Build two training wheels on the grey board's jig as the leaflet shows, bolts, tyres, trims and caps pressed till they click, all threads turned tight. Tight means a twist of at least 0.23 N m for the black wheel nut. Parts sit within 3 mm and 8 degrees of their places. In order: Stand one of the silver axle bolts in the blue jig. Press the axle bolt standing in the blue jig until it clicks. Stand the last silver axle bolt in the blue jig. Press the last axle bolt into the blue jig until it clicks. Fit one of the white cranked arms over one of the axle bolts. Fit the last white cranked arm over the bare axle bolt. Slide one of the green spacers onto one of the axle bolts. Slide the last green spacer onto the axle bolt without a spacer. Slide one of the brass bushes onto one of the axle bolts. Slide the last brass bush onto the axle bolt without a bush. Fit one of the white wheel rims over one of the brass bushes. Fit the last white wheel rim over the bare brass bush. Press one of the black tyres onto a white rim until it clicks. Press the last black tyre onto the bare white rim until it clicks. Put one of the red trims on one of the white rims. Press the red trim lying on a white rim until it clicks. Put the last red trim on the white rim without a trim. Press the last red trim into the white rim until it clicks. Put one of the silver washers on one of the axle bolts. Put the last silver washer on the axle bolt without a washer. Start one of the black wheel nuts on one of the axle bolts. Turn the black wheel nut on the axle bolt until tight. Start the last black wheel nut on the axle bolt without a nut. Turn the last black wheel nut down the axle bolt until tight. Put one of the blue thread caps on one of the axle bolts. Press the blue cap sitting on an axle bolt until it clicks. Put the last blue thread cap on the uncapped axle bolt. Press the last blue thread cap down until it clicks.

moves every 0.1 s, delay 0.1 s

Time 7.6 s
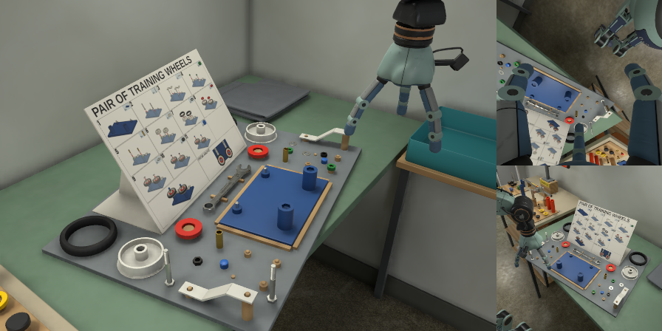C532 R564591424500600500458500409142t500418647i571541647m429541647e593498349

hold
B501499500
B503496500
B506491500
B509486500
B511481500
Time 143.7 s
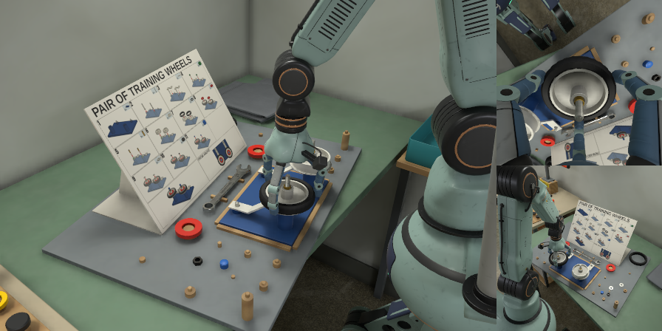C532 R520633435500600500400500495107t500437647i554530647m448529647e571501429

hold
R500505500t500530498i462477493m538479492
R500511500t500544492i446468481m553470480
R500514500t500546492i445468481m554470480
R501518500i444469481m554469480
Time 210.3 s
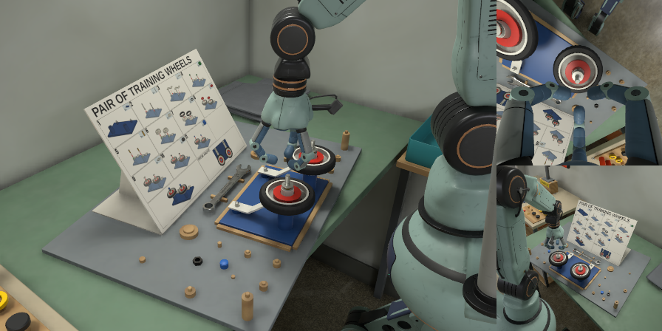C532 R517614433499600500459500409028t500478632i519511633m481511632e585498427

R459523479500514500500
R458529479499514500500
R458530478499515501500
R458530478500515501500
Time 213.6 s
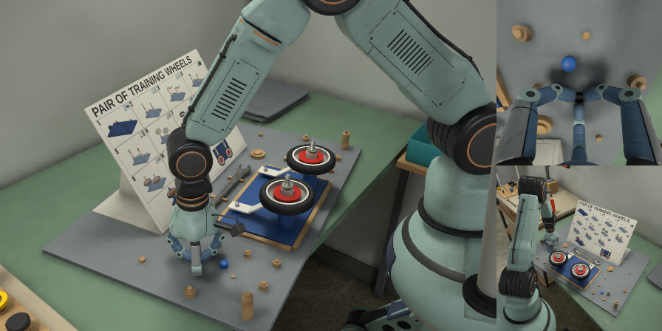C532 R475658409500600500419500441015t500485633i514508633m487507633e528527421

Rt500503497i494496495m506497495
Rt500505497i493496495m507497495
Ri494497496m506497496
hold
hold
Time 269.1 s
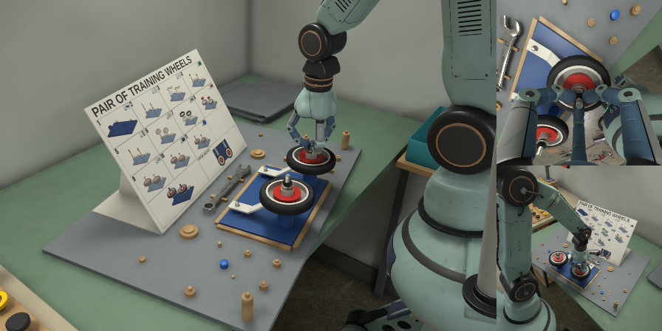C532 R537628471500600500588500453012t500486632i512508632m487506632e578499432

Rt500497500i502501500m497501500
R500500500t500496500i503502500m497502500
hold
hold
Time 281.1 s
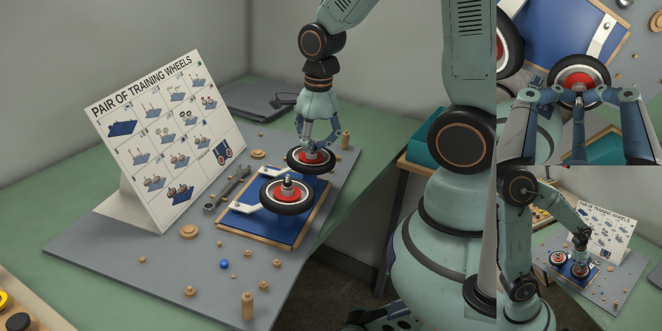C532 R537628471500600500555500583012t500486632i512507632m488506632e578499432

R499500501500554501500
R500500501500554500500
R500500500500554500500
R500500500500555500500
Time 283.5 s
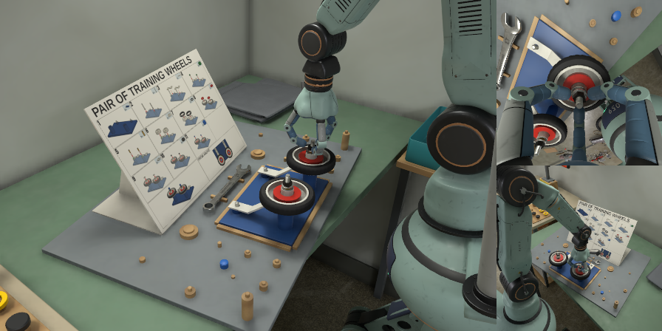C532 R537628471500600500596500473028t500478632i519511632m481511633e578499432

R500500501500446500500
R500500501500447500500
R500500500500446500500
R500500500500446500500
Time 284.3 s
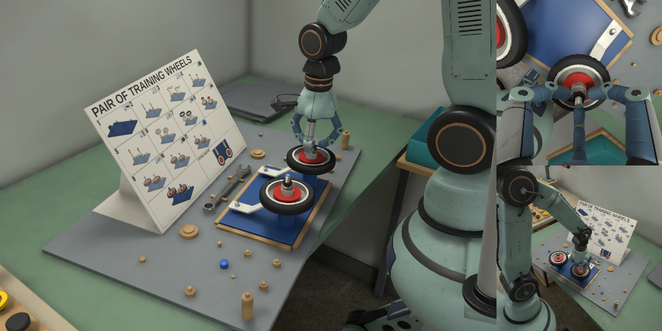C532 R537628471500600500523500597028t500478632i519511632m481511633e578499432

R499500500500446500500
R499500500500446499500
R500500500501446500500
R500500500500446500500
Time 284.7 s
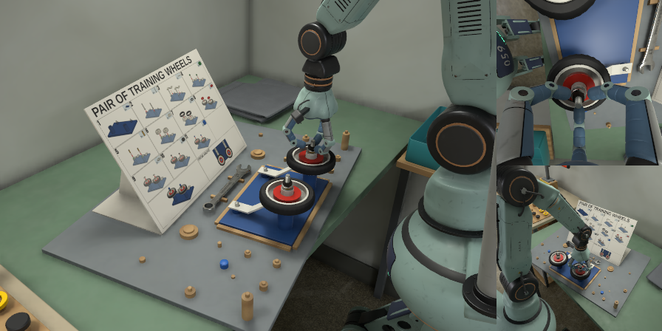C532 R537628471500600500446500584028t500478632i519511632m481511633e578499432

R500500500500446500500
R500500500500446500500
R500500500500446500500
R500500500500446500500
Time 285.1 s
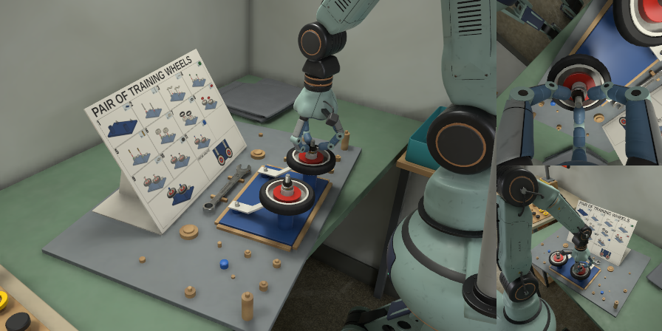C532 R537628471500600500402500519028t500478632i519511632m481511633e578499432

R500500500501446500500
R500500500501446500500
R500500500500447499500
R500500500500447499500t500505500i496498500m505497500
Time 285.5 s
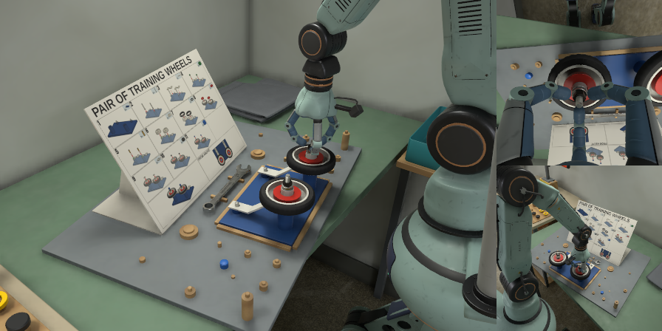C532 R537628471500600500419500441028t500478632i519511632m481511633e578499432

R500501500500446500500
R500501500500450500500t500505500i496498500
R500500500500468500500t500504500i496497500m505497499
Rt500503500i496497500m505497499
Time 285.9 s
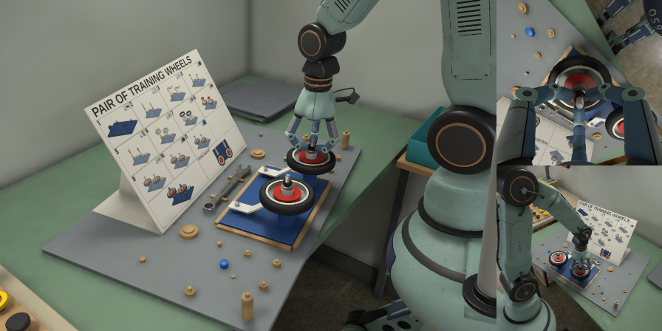C532 R537628471500600500484500401019t500483632i516509632m485508633e577499432

Rt500503500i496497500m504497500
Rt500499500i499500500m501500500
R500500500500504500500t500507495i489494492m511494492
R500501500500522500500t500515489i480488481m520489481
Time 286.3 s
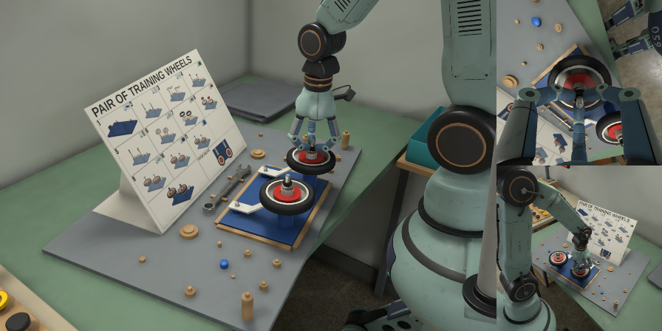C532 R537628471500600500494500400014t500485633i514508633m488507633e578499432

R500501500500543500500t500520484i474485472m526486472
R500500500500553500500t500519485i475485474m525486473
R500500500500554500500
R500500500500555500500
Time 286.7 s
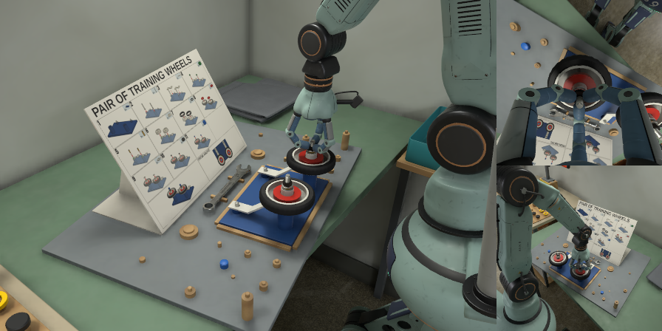C532 R537628471500600500444500417012t500486631i512508632m489506632e578499432

R500500500500555500500
R500500500500555500500
R500500500500554501500
R499500500500554501500
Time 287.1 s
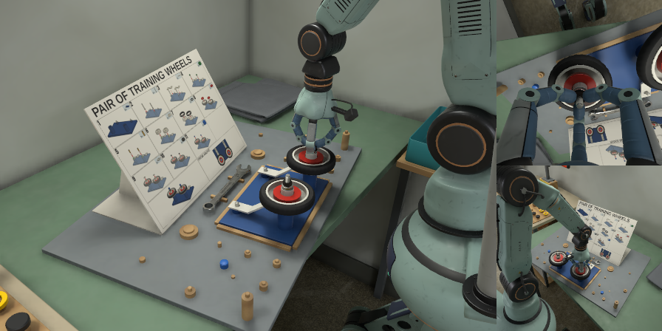C532 R537628471500600500401500484012t500486631i513507632m489506632e578499432

R499500500500555500500
R499500500500555500500
R499500500500554501500
R499500500500554501500
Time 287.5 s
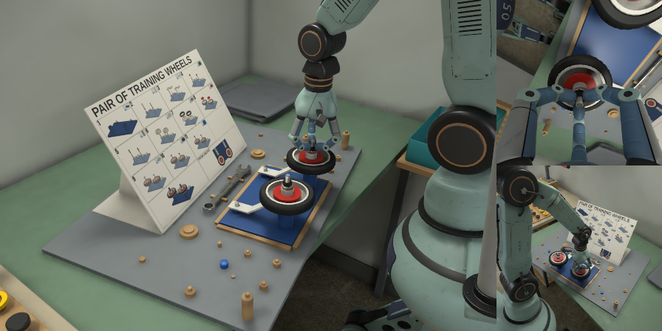C532 R537628471501600500421500561012t500486631i512507632m489506632e578499432

R499500500500555500500
R499500500500554500500
R499500500500554501500
R499500501500554501500
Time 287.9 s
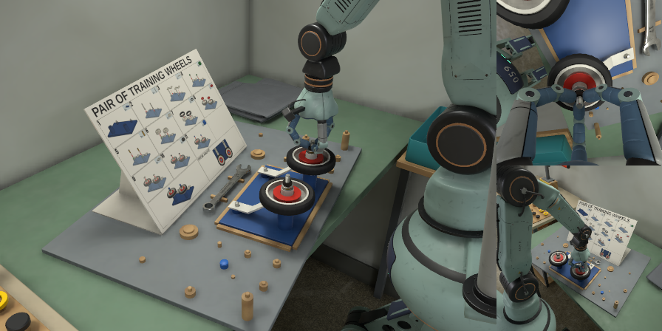C532 R537628471501600500490500599012t500486631i512507632m489506632e578499432

R498500501500555500500
R498500501500554500500
R499500501500553500500
R499500501501546500500
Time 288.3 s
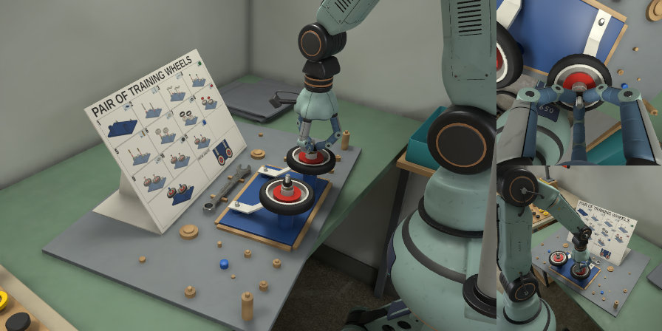C532 R537628471500600499565500576012t500486631i512507632m489506632e577499432

R499500501501539500500
R499500501500536500500
R499500501500534500500
R499500501500526500500
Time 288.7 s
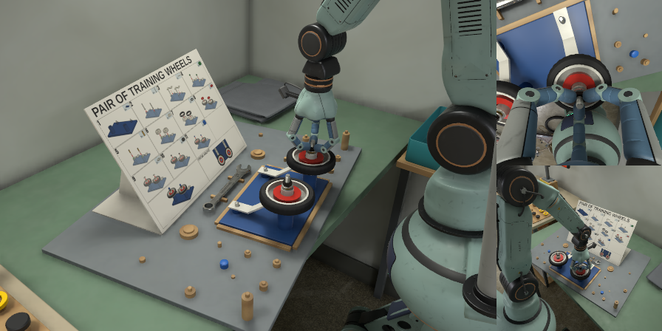C532 R537628470500600500597500524012t500487631i513507632m489506632e577499432

R499500501500518500500
R500500502500515500500
R500500501500514500500
R499500501500514500500
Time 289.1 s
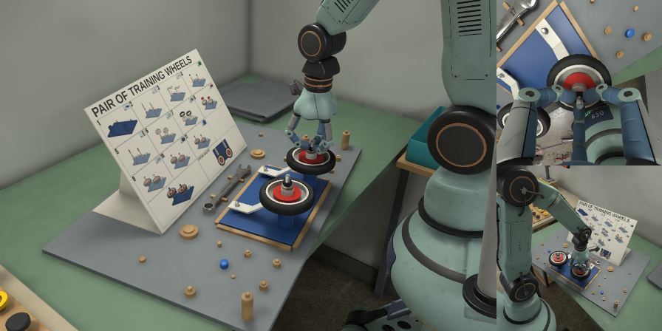C532 R537628470500600500600500493012t500487631i513507632m489506632e577499432

R500500502500514500500
R500500501500514500500
R500500501500514500500
R500500502500514500500
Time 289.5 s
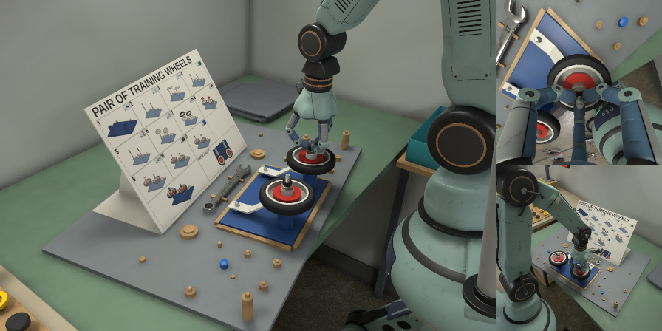C532 R537628470500600500597500474012t500486632i514507633m489507632e577499432

R500500502500514500500
R500500502500514500500t500518486i473486473m525484472
R500500502500513500500
R500500502500509500500
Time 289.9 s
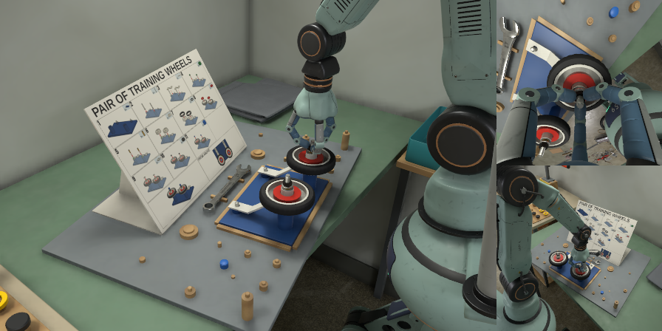C532 R537628470500600500590500456013t500486632i515507633m490508632e577499432

hold
Rt500519485i471487472
hold
Rt500515489i476489480m520486480
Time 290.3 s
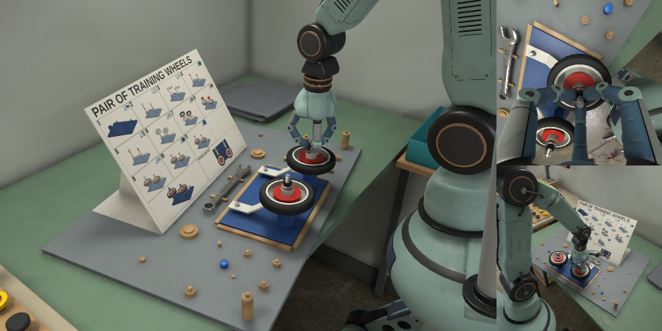C532 R536628470501600500586500450013t500486632i515506633m490508633e577499432

Rt500505496i491496494m508494494
Rt500499500i501500500m499500500
Rt500497500i503502500m497502500
Rt500494500i505503500m496503500
Rt500492500i506504500m492503499
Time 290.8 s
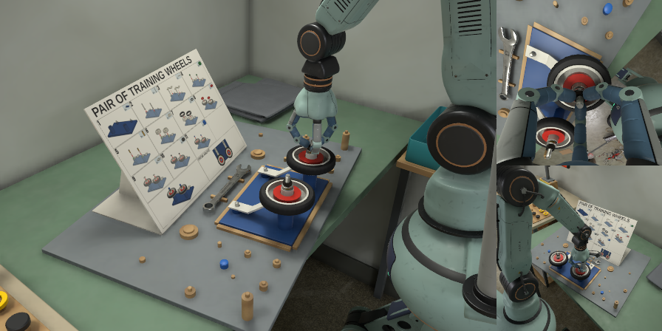C532 R537628471500600500586500449016t500485632i515507633m488509633e577499432

Rt500495500i503503500m492502499
Ri500502500m495501500
Rm499500501
hold
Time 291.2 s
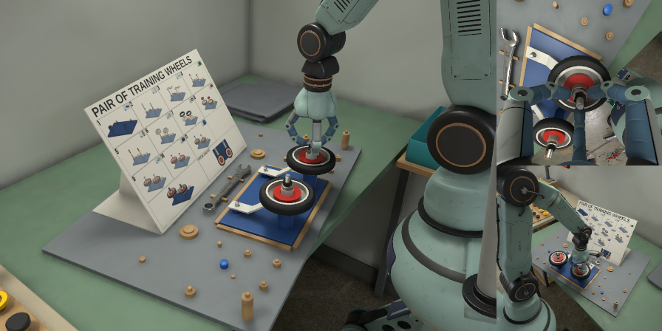C532 R537628471500600500586500449029t500478632i520510633m481512632e577499432

Rm501499500
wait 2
R500494500
R500488500
R500485500
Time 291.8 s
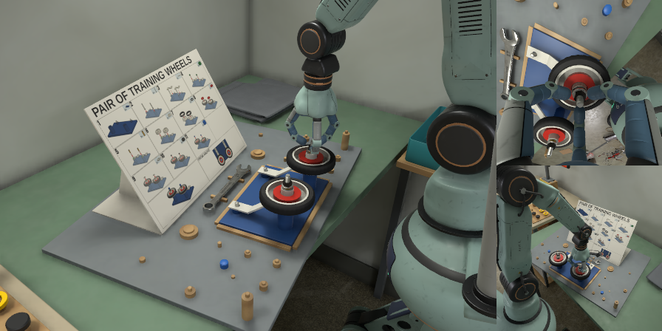C532 R536627471500600500586500449028t500478632i519511633m481511633e578499432

R501486500
R500492500
R499497500
hold
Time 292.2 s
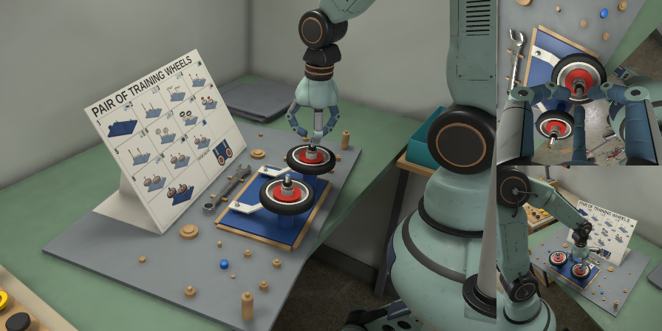C532 R537622471500600500586500449028t500478632i519511633m481511633e582498429

hold
Rt500500501
Rt500493506i506504506m494503506
Rt500479513i522513514m478512514
Rt500458515i537521515m463521515
Rt500454508i543525507m457525507
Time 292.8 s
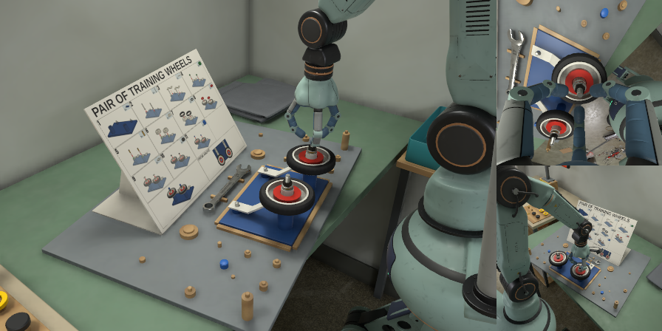C532 R536622471500600500586500449045t500469639i526515640m474515640e581498429

Rt500464501i532518500m468519500
Rt500480497i517510497m483510497
hold
Rt500497499
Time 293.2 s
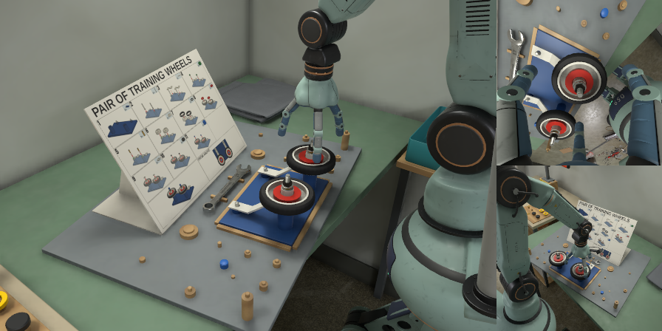C532 R537622471500600500586500449142t500421648i569540647m431540647e581498429

hold
R501498500
R501492500500498501500
R501485501500495501500t500506500i495497500m505497500
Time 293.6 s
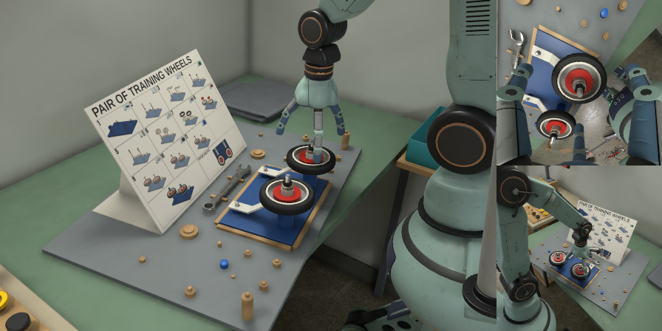C532 R537622471500600500586500449142t500418646i571541647m429541647e582498428

R501481505500487500500t500513500i490494500m511494500
R503481508500478499500t500512500i490494500m510494500
R504488510500472499500t500509500i491495500m509494500
R505495510500469500500t500506500i491495500m510494500
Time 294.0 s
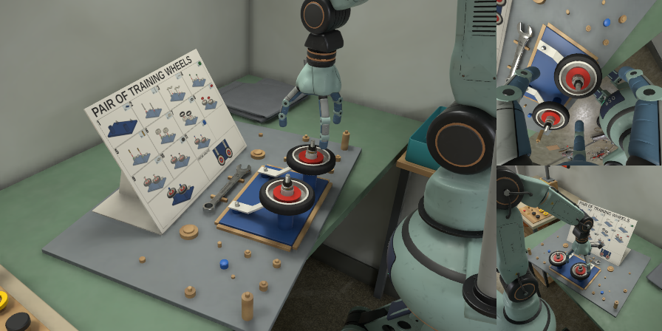C532 R537614473500600500594500466126t500429647i562535647m439535647e586497425

R505500511500468500500t500505500i491495500m510494500
R504502511500468500500t500505500i491495500m510495500
R504503511500467500500t500507500i491495500m510494500
R504504510501468500500t500508500i491495500m510494500
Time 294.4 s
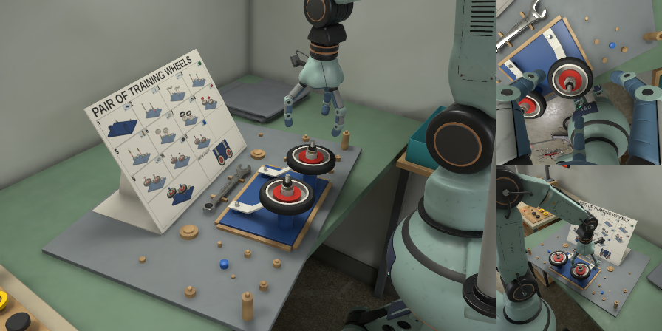C532 R539613477500600500599500513104t500437647i551529647m450529647e584498426

R505504510501468500500t500508500i491495500m510494500
R505503511500468500500t500508500i490494500m510494500
R505503511500467500500t500508500i490494500m511494500
R504503511500467500500t500508500i490494500m511494500
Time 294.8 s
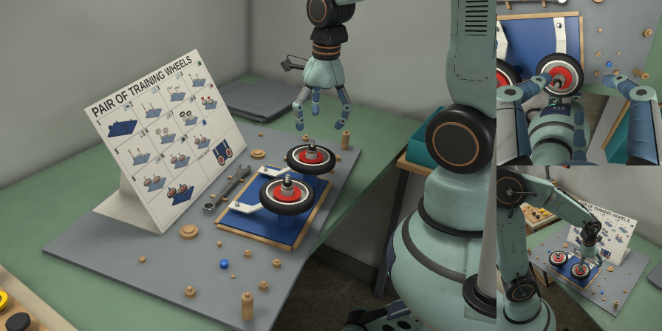C532 R541615482500600500581500558080t500447647i540523647m462522647e582498428

R504503511500468499500t500511500i489494500m511494500
R505503510501468499500t500512500i489494500m511494500
R505503510501467500500t500512500i488493500m510494500
R505503511500467500500t500513499i494497499m505497499
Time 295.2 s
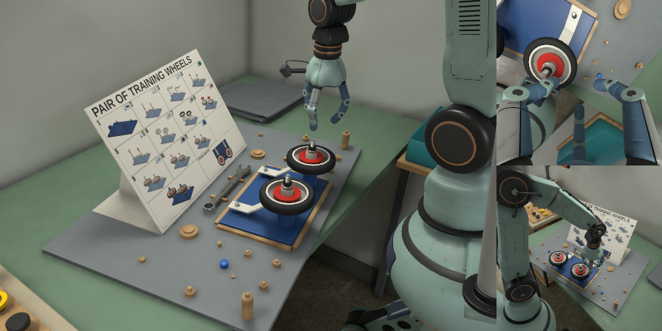C532 R543616487500600500545500589052t500459647i528516647m475515647e581499431

R504504511500468500500t500513499i494497499m504498499
R504504511500468500500t500510500i498499500m501499500
R505503511500468500500t500501499i494496498m506496498
R505503511500468500500t500503500i498499500m501499500
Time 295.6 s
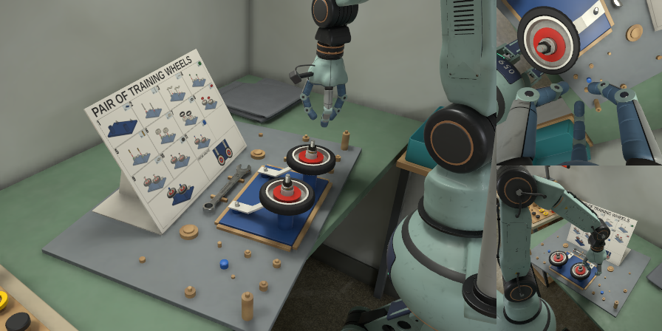C532 R545618491500600500497500600031t500475646i520512647m481511646e579499434

R504503511501467500500t500503499i497498499m503499499
R504503510501467500500t500507499i495497498m505497498
R505503510500467499500t500499500i500499500m499500500
R505503510500468499500t500502500i497498499m502499499
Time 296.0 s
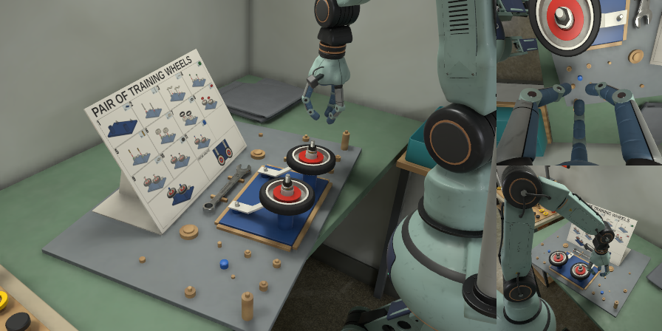C532 R547619496500600500451500587023t500478646i516509645m485509645e578500437

R505504511500468500500t500500501i503502502m496503502
R505505511500468500500
R504507510500469500500i503502501
R503512509501472500500
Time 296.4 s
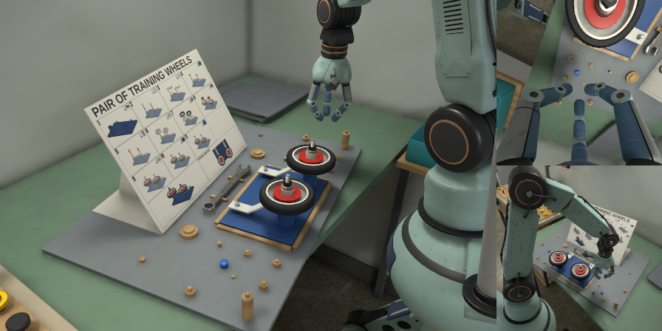C532 R549621501500600500416500554024t500479646i517510646m483510646e576501441

R503524507501478500500m499500500
R502534505500484500500
R501537503500491500500
R501534501
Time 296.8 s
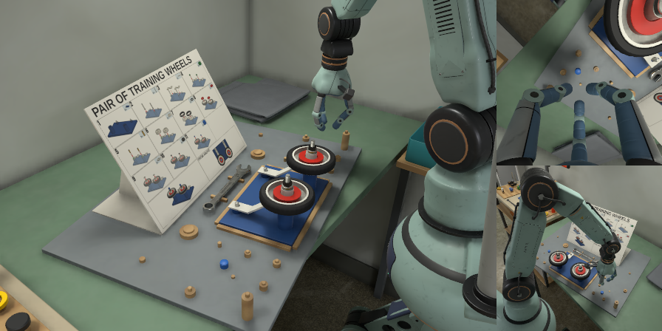C532 R550630504500600500403500523026t500479646i518510646m482511647e573504449

R500526500
R500516500
R500507500
hold
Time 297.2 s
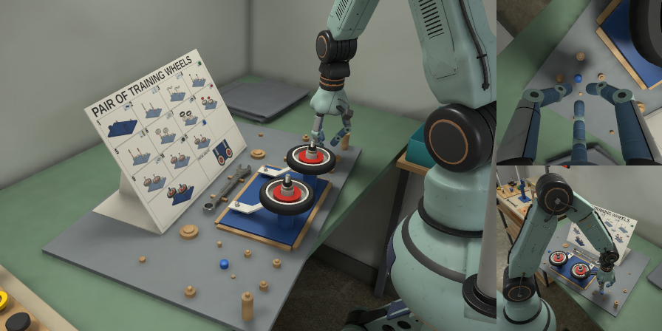C532 R550642504500600500402500520026t500479646i518510646m482510647e569509457

hold
hold
hold
R501508499
R502517499
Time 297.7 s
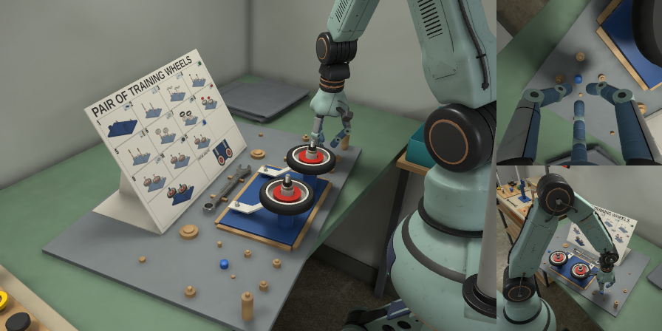C532 R550643504500600500402500521026t500479646i518510646m482510647e569509457

R502521499
R501522499
R501519500
R500514500
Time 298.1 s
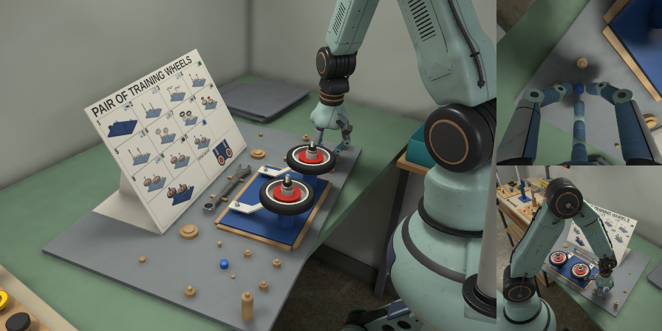C532 R551652504500600500402500520026t500479646i518510646m482510647e566513463

R500508500
hold
hold
Rt500505500i496498500m504498500
hold
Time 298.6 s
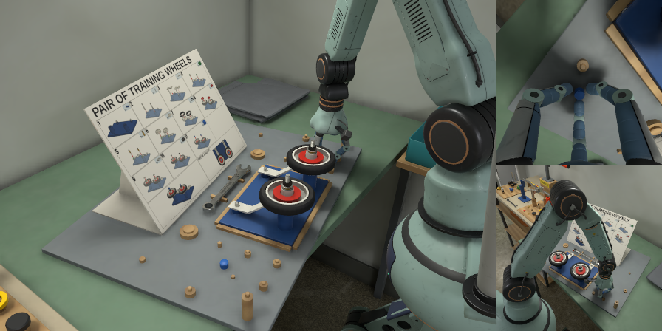C532 R551655504500600500402500520026t500479646i518510646m482510647e564515466

Rt500505500i496498500m504498500
Rt500505500i496497500m504497500
Rt500505500i496497500m504497500
Rt500501500i499500500m501499500
